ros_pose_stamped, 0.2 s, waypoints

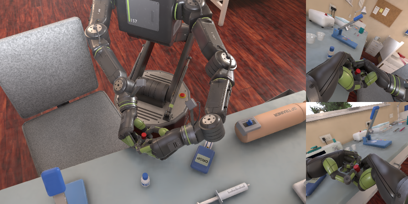R 664 284 15, 22 81 -54, 97 -16 17, 0, tips 23 39 109, 20 47 108, 6 46 60, -10 44 56, -22 42 51. L 655 260 45, -15 -88 -45, -98 18 -2, 16, tips 17 -25 106, 17 -67 107, 6 -43 74, -10 -40 66, -21 -39 59. Camera 1031 474 720, -59 -27 -76, -41 91 -1
right_pose: {position: {x: 0.6636, y: 0.2842, z: 0.0146}, orientation: {x: -0.642, y: -0.599, z: -0.407, w: 0.250}}
right_gripper: {position: 0.0000}
right_thumb: {thumb_x: 0.0233, thumb_y: 0.0388, thumb_z: 0.1088}
right_index: {index_x: 0.0197, index_y: 0.0470, index_z: 0.1075}
right_middle: {middle_x: 0.0058, middle_y: 0.0459, middle_z: 0.0599}
right_ring: {ring_x: -0.0100, ring_y: 0.0435, ring_z: 0.0558}
right_little: {little_x: -0.0220, little_y: 0.0416, little_z: 0.0509}
left_pose: {position: {x: 0.6546, y: 0.2602, z: 0.0454}, orientation: {x: 0.541, y: -0.659, z: 0.343, w: 0.394}}
left_gripper: {position: 0.0158}
left_thumb: {thumb_x: 0.0167, thumb_y: -0.0246, thumb_z: 0.1063}
left_index: {index_x: 0.0173, index_y: -0.0675, index_z: 0.1074}
left_middle: {middle_x: 0.0063, middle_y: -0.0434, middle_z: 0.0743}
left_ring: {ring_x: -0.0098, ring_y: -0.0400, ring_z: 0.0661}
left_little: {little_x: -0.0215, little_y: -0.0388, little_z: 0.0592}

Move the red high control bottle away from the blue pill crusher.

right_pose: {position: {x: 0.6636, y: 0.2844, z: 0.0145}, orientation: {x: -0.643, y: -0.599, z: -0.407, w: 0.249}}
right_thumb: {thumb_x: 0.0214, thumb_y: 0.0621, thumb_z: 0.0911}
right_index: {index_x: 0.0238, index_y: 0.0320, index_z: 0.0931}
right_middle: {middle_x: 0.0065, middle_y: 0.0451, middle_z: 0.0622}
right_ring: {ring_x: -0.0101, ring_y: 0.0438, ring_z: 0.0557}
right_little: {little_x: -0.0217, little_y: 0.0415, little_z: 0.0510}
left_pose: {position: {x: 0.6501, y: 0.2584, z: 0.0459}, orientation: {x: 0.540, y: -0.655, z: 0.349, w: 0.397}}
left_gripper: {position: 0.0147}
left_thumb: {thumb_x: 0.0168, thumb_y: -0.0261, thumb_z: 0.1063}
left_index: {index_x: 0.0172, index_y: -0.0673, index_z: 0.1074}
left_middle: {middle_x: 0.0063, middle_y: -0.0435, middle_z: 0.0745}
left_ring: {ring_x: -0.0099, ring_y: -0.0399, ring_z: 0.0661}
left_little: {little_x: -0.0213, little_y: -0.0389, little_z: 0.0593}
